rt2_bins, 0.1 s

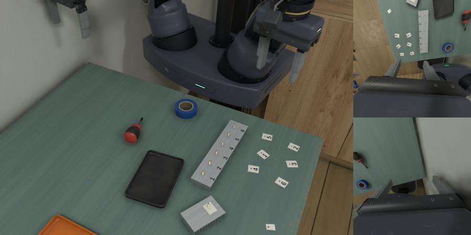R 420 -201 193, 0 0 -100, 0 -100 0, 110. L 325 342 244, 0 0 -100, -4 -100 0, 61. Camera 901 546 656, -57 -45 -69, -63 78 0

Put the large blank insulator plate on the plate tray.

0 128 128 128 128 128 128 0 144 129 121 127 129 125 185
